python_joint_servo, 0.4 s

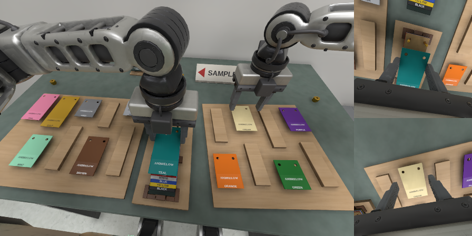R joints 104 39 -108 104 -82 79 -123, 435 -156 52, 0 0 -100, 8 -100 0, 66. L joints 84 25 -79 126 91 -100 101, 294 48 78, 0 0 -100, 0 -100 0, 57. Torso joints 358. Base. Head 6 52. Camera 115 8 374, 62 7 -78, 11 -99 0
right.servo_j([1.815, 0.689, -1.885, 1.821, -1.423, 1.376, -2.139])
right.gripper.move(0.066)
left.servo_j([1.467, 0.440, -1.380, 2.202, 1.584, -1.744, 1.758])
left.gripper.move(0.057)
torso.move(0.358)
base.move(0.000, 0.000, 0.000)
head.move(0.108, 0.901)

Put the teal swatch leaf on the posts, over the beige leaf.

right.servo_j([1.816, 0.692, -1.885, 1.829, -1.429, 1.372, -2.132])
left.servo_j([1.467, 0.444, -1.379, 2.189, 1.582, -1.743, 1.736])
left.gripper.move(0.052)
